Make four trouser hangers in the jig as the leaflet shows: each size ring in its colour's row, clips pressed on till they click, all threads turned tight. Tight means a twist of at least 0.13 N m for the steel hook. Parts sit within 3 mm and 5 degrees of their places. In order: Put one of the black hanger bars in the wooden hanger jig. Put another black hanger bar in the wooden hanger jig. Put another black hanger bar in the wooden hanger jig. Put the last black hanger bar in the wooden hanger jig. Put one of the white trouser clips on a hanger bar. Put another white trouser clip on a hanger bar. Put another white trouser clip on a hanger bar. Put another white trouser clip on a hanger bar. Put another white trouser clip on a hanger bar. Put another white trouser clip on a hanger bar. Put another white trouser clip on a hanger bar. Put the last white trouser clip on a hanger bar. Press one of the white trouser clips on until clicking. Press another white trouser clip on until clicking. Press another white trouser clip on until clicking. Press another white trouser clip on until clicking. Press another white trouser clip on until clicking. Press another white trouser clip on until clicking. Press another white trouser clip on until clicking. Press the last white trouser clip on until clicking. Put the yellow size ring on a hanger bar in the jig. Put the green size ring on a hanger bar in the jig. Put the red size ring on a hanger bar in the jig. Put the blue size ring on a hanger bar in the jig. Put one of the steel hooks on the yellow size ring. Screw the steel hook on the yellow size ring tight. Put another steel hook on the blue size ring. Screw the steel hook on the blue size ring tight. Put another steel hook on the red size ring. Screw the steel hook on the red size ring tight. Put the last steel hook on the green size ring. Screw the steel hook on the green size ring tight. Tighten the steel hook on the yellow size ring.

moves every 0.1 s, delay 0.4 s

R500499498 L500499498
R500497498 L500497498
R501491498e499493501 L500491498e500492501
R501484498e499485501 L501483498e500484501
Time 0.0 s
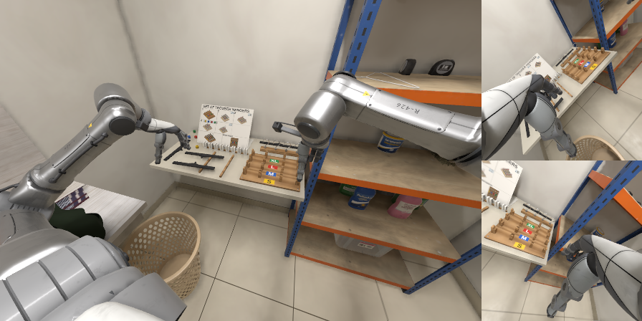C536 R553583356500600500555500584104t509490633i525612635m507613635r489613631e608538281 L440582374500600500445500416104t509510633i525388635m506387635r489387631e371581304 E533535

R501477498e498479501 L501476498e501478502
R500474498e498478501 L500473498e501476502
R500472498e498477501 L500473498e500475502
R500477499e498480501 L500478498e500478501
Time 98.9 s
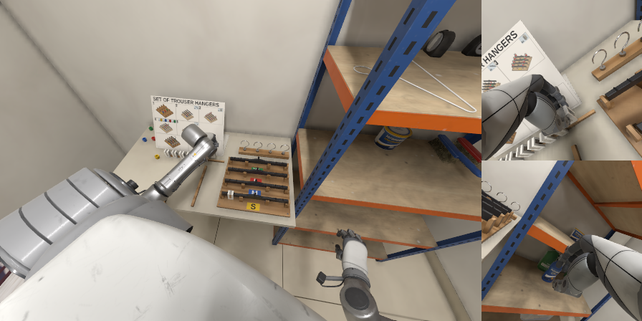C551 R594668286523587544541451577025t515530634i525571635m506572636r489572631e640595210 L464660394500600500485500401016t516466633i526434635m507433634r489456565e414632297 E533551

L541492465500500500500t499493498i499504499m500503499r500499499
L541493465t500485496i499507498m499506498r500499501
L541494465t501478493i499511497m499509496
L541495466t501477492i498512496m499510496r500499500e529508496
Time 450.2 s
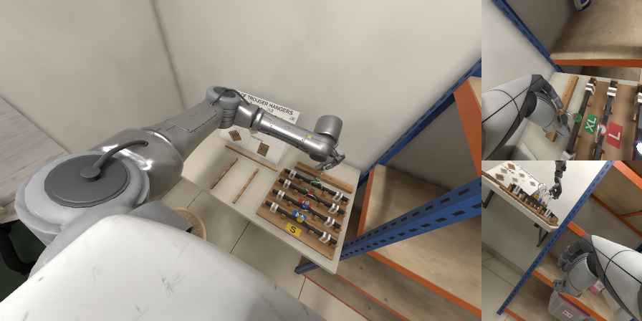C551 R576695194523587544541451577025t515530634i525571635m506572636r489572631e616607153 L588642351485599493410484460006t517465622i518433624m507453580r489457571e485571357 E533551

L497505498501441501500
L497513498501452501500
L497519498501467501500e523522474
L497514499501493501500e507513488
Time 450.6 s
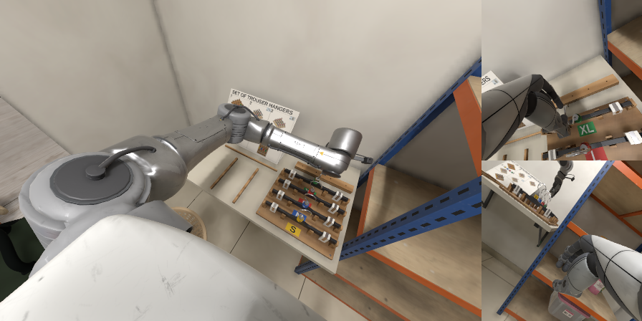C551 R576695194523587544541451577025t515530634i525571635m506572636r489572631e616607153 L589641351497599485475484405006t517465622i518433624m507453580r489457571e493581351 E533551

L498505500501519501500e492500505
L499500501500541501500e479489519
L499499501500554500500
L499499501500560500500e467481526
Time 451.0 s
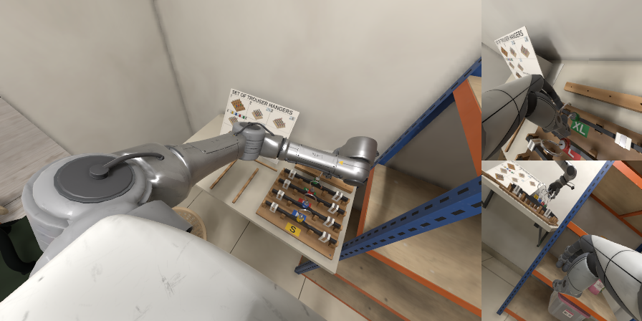C551 R576695194523587544541451577025t515530634i525571635m506572636r489572631e616607154 L588647351506599486533484407006t517465622i518433624m507453580r489457571e504590341 E533551

L500498500500561499500
L500498500499561499500
L500499499499561499500e482474517
L500498500499559499500
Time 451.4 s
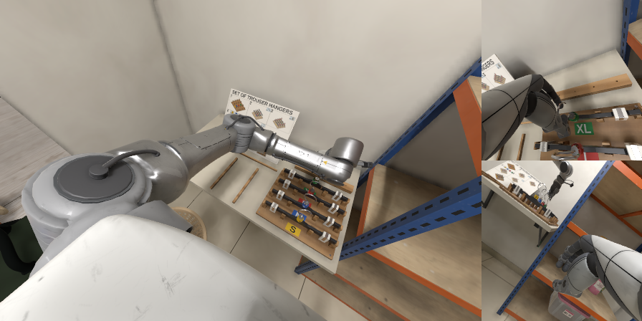C551 R576695194523587544541450577025t515530634i525571635m506572636r489572631e616607153 L588648351495599486472485405006t517465622i518433624m507453580r489457571e497587347 E533551

L500498500499556499500t500501500
L500498500499553499500
L500497499499551499500
L500497499499549500500
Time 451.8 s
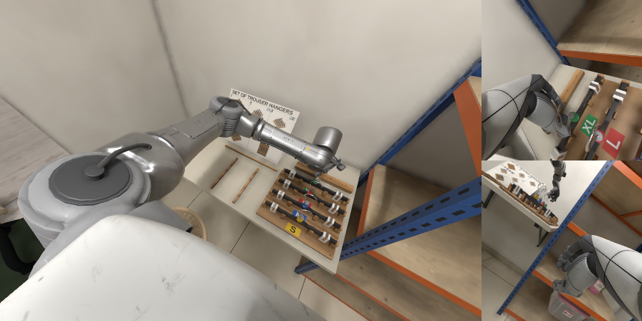C551 R576695194523587544541450577025t515530634i525571635m506572636r489572631e616607153 L589648351485599495409484462006t517465622i518433624m507453580r489457571e487578355 E533551

L499498498499550500500
L499498497499553500500
L499498497499557500500i499500500
L499498496499558500500
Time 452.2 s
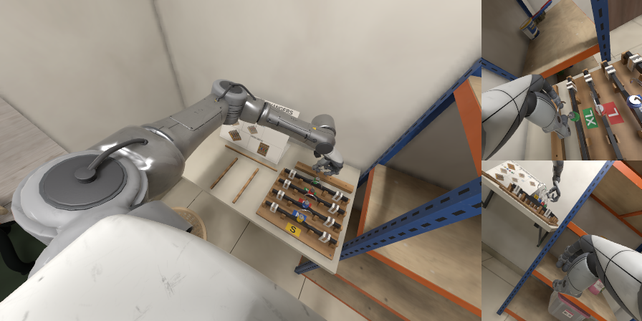C551 R576695194523587544541450577025t515530634i525571635m506572636r489572631e616607153 L589648352485599506408484536007t517466622i518433624m507453580r489457571e490567357 E533551

L499498496499549500500
L499497497500536501500t500499500e536496474
L498497497500520501500
L498498498i500501500
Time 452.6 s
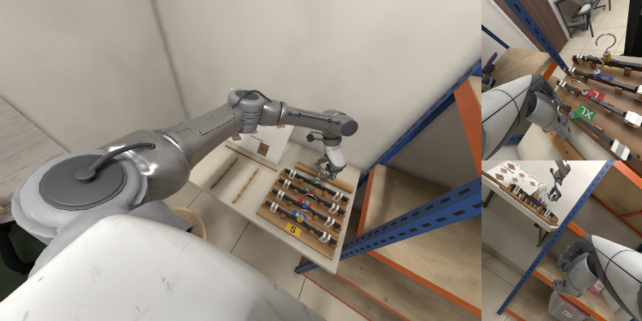C551 R576695194523587544541451577025t515530634i525571635m506572636r489572631e616607153 L589648352494599514461485591007t517466622i518433624m507453580r489457571e502570350 E533551

Li500501500
Li500501500
L499498499500498500500t500499500i500500499
L499496499500488500500i500499500
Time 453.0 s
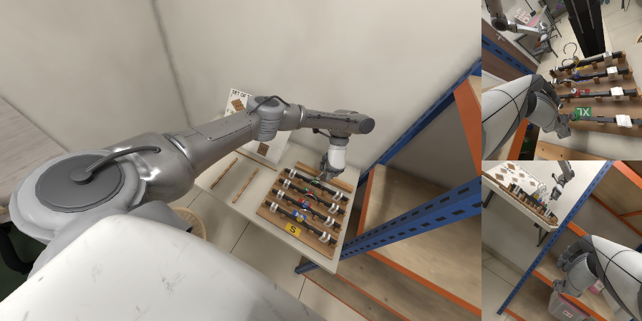C551 R576695194523587544541450576025t515530634i525571635m506572636r489572631e616607153 L589648351501599515503485599007t517466622i518433624m507453580r489457571e515570342 E533551

L499493500501474500500i500499500
L498489501501458500500i500500501e465493526
L498486502500447499500e457489529
L497487501499444499500i500501500e458486526
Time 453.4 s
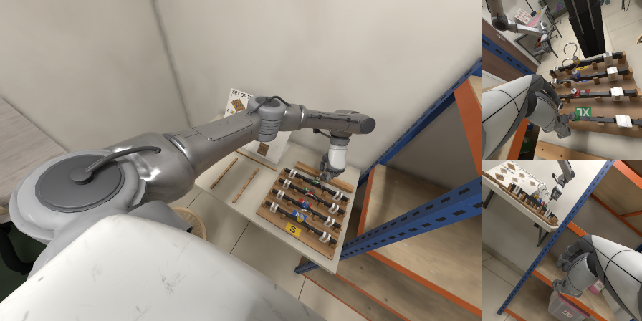C551 R576695194523587544541451577025t515530634i525571635m506572636r489572631e616607153 L590648351500599515500485599006t517465622i518433623m507453580r489457571e515570342 E533551

L498489500499446499500e465484520
L499493500500448499500
L499497499500451498500e475504509
L498499499500451498500t500501500e477524504
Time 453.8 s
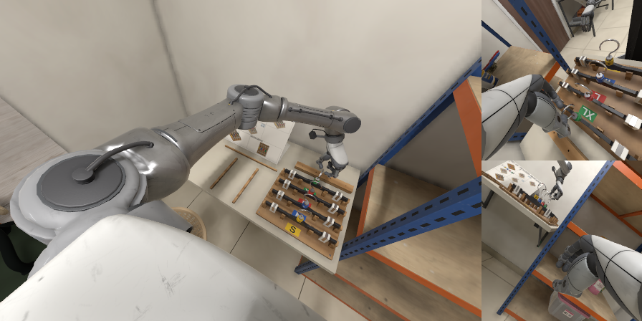C551 R576695194523587544541450577025t515530634i525571635m506572636r489572631e616607153 L589644352490599513441483579006t517465622i518433624m507453580r489457571e502567351 E533551

L497500500500448499500
L496500502501445499500
L498499501501443499500
L498499500501441499500
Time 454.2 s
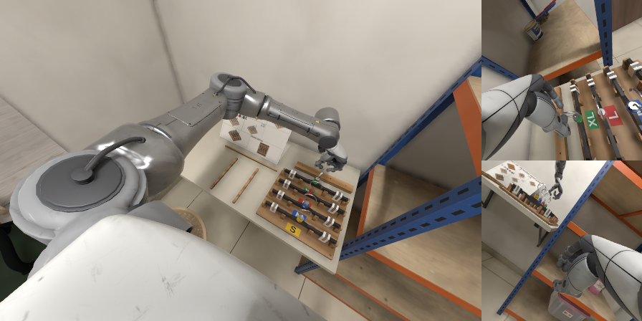C551 R576695194523587544541450577025t515530634i525571635m506572636r489572631e616607154 L589642351484599503403484517006t517465622i518433624m507453580r489457571e489563358 E533551

L498500499501439500500
L497500499501439501500e531520479
L497501499501440501500
L497505499501442501500e537518472
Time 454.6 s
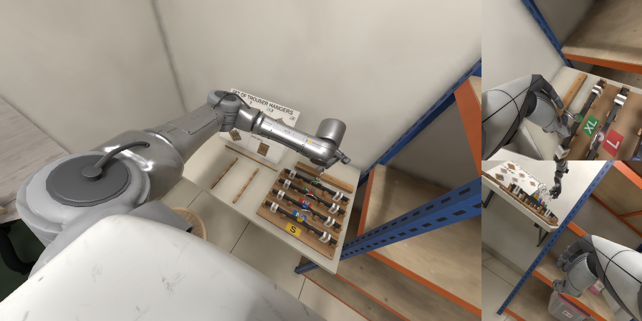C551 R576695194523587544541451577025t515530634i525571635m506572636r489572631e616606153 L589641351488599490421484441007t517466622i518433624m507453580r489457571e486574357 E533551

L497513498501451501500
L498519498501467501500e524521474
L498515499501493501500
L498505500501519501500
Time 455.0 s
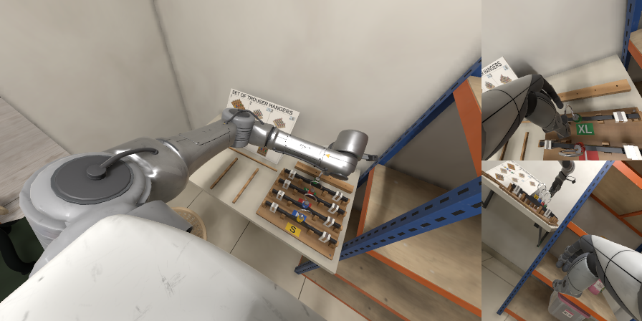C551 R576695194523587544541451577025t515530634i525571635m506572636r489572631e616607154 L588642351501599484496484401007t517466622i518433624m507453580r489457571e496583349 E533551

L498499501501541501500
L498499501500554500500e470484526
L499499501500559500500
L500498500500561499500e470479523
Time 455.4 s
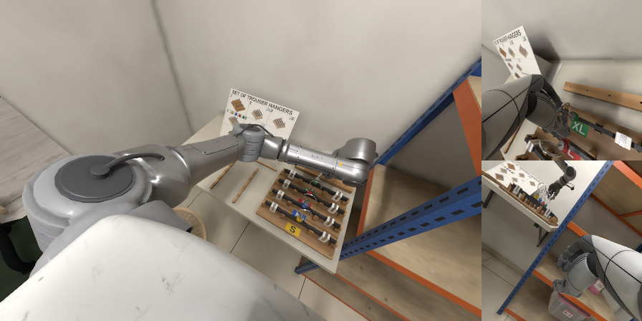C551 R576695194523587544541451577025t515530634i525571635m506572636r489572631e615607154 L588648351505599485527485405007t517466622i518433624m507453580r489457571e504591340 E533551

L500498500499561499500t500499500
L500498500499561499500
L500498500499559499500
L500498499499556499500
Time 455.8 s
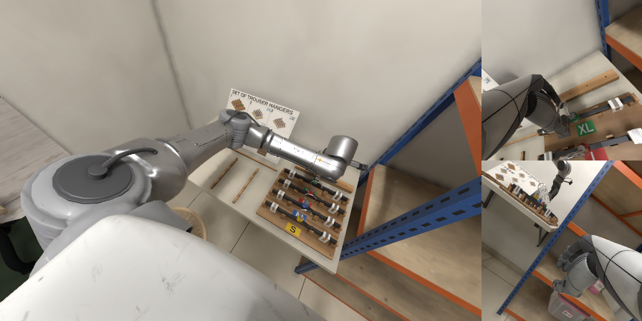C551 R576695194523587544541450577025t515530634i525571635m506572636r489572631e616607153 L589648351492599488452485413007t517466622i518433624m507453580r489457571e494585350 E533551

L500498500499553499500
L500498500499550499500i500500499
L500497499499549500500
L500497498499551500500
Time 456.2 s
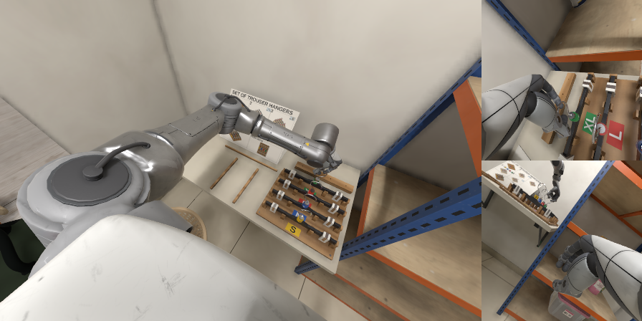C551 R576695194523587544541450577025t515530634i525571635m506572636r489572631e616607153 L589648351484599498403484482006t517465622i518433624m507453580r489457571e486575356 E533551

L499498497499554500500
L499498496499557500500t500500499
L499498496499557500500
L499498496499548501500e545498470
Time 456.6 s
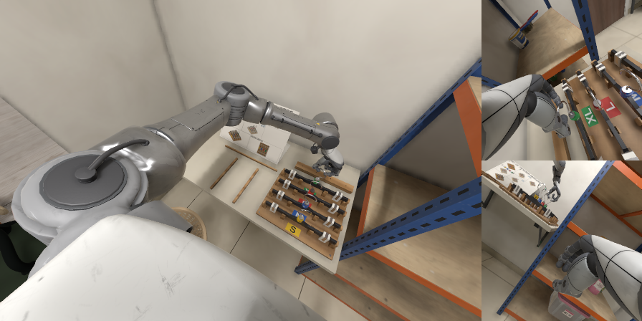C551 R576696194523587544541450577025t515530634i525571635m506572636r489572631e616607153 L589648352486599509416484552006t517465622i518433623m507453580r489457571e492567356 E533551

L498497496499534501500
L498494498500507501500
L499492500500481500500
L498489502500460500500
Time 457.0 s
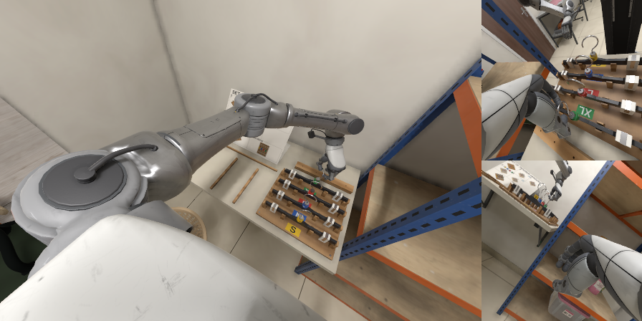C551 R576695194523587544541451577025t515530634i525571635m506572636r489572631e616607153 L589648351497599515479485597007t517465622i518433623m507453580r489457571e507571347 E533551

L498486502500447500500t500500501i500500501e459488528
L498487500500444500500e459484525
L498490499500446499500e465482520
L499493499500448498500
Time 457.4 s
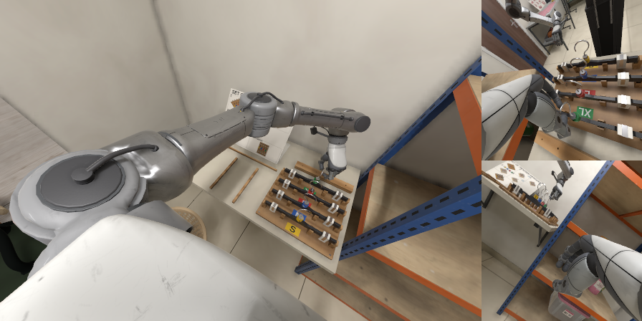C551 R576695194523587544541450577025t515530634i525571635m506572636r489572631e616606154 L589646352496599515477485596007t517466622i518433623m507453580r489457571e510569346 E533551

L499497499499450498500e475504509
L498499500499451499500e478525503
L497500501500448499500
L497499501501445499500
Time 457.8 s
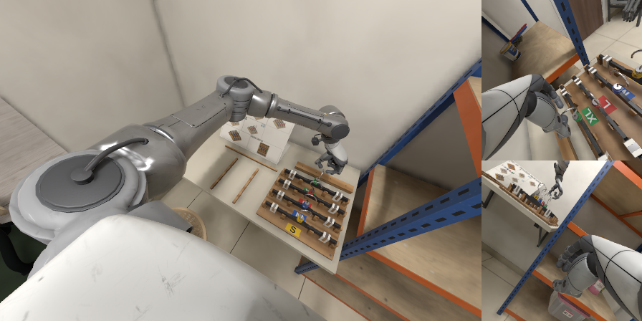C551 R576696194523587544541450577025t515530634i525571635m506572636r489572631e616607153 L589642352486599509415483550007t517466623i519433624m507453580r489457571e494563356 E533551

L498499500501443499500
L498500500501441500500
L498500499501439500500e525522483
L497500499501439500500
